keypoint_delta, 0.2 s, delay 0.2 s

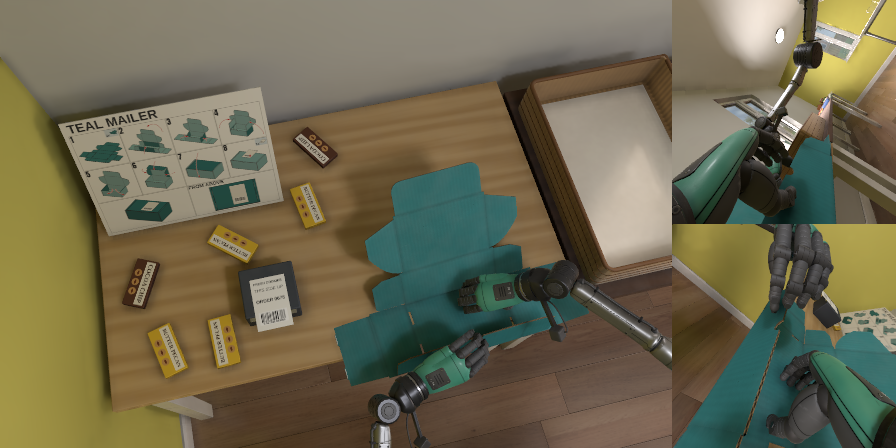R 326 1303 325, -3 99 14, -99 -1 -14, 50, tips 15 14 124, 21 80 125, 4 79 125, -12 80 122, -28 82 109. L 273 1237 210, 53 60 61, -70 71 -9, 42, tips 11 -22 124, 21 -78 126, 4 -78 125, -12 -79 122, -28 -80 109. Base. Camera 2121, 0 93 37, 100 0 0

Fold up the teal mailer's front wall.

R502516500494501497503500498t503505500i501501501m500500500l500500500 L479519421532492484522500468t504498501i500505500m500505500r500505500l500506500 B500500500
